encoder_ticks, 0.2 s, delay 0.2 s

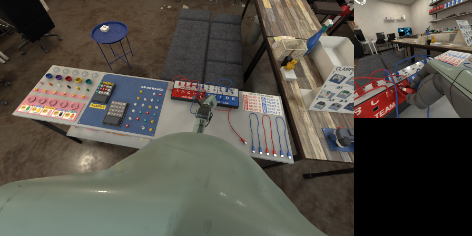R joints 5 4 88 -6 -36 60, 701 -31 54, 54 40 -74, 65 -76 7, 8, tips 19 37 149, 21 76 150, 8 53 89, -13 48 80. Torso joints 645. Base. Camera 92 14 876, 46 11 -88, 23 -97 0
2110,2094,3051,1980,1640,2736,8,19,37,149,21,76,150,8,53,89,-13,48,80,645,0,0,2048

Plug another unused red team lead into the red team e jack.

2110,2095,3050,1979,1640,2736,6,19,40,149,21,73,150,8,53,89,-13,49,80,645,0,0,2048
